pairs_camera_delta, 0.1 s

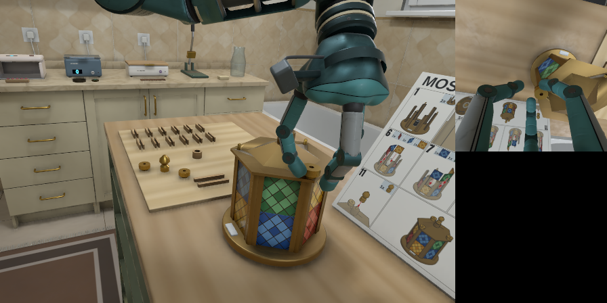R 117 24 381, -8 92 39, -9 -40 91, 31, tips 0 -23 152, 21 12 153, -21 12 153. Base. Camera 324, 7 -92 -39

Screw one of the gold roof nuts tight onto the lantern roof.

position x=+9 y=-8 z=+18 rotation rx=-0.1 ry=+0.1 rz=-0.4 grip=-1 thumb thumb_x=+0 thumb_y=-1 thumb_z=+0 index index_x=-1 index_y=-1 index_z=-1 middle middle_x=+0 middle_y=+0 middle_z=-1 | base forward=+0 left=+0 turn_left=-0.1
